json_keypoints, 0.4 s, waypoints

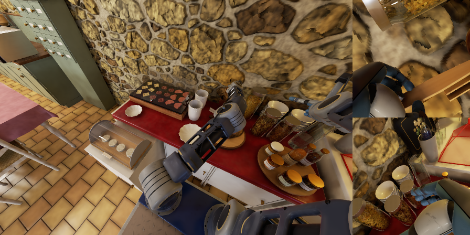R 668 -238 464, 80 43 -43, 26 -88 -39, 81, tips 13 -10 103, 18 89 104, 3 90 105, -11 90 102. L 1037 23 267, 71 56 -42, -64 77 -6, 10, tips 14 -23 91, 15 -54 92, 5 -37 56, -8 -35 50. Camera 133 36 769, 60 31 -74, 46 -89 0
{"right": {"points": [572.4, -289.5, 515.3, 654.6, -193.8, 483.3, 681.2, -282.6, 444.2], "thumb": [12.5, -10.3, 103.3], "index": [17.8, 89.0, 104.3], "middle": [3.3, 89.6, 105.3], "ring": [-10.6, 89.9, 102.2]}, "left": {"points": [951.2, -44.7, 317.4, 1027.2, 34.1, 266.1, 1046.3, 11.3, 267.9], "thumb": [13.5, -22.8, 90.8], "index": [15.3, -53.7, 92.1], "middle": [5.4, -36.8, 56.3], "ring": [-8.3, -35.2, 50.3]}}

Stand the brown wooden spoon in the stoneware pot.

{"right": {"points": [572.2, -289.8, 515.5, 654.4, -194.2, 483.5, 680.9, -283.0, 444.4]}, "left": {"points": [968.5, -30.5, 310.7, 1045.5, 47.0, 259.5, 1062.5, 26.7, 261.2], "thumb": [13.2, -24.0, 90.0], "index": [15.8, -49.8, 90.7], "middle": [5.4, -36.7, 55.5], "ring": [-8.3, -35.1, 50.4]}}
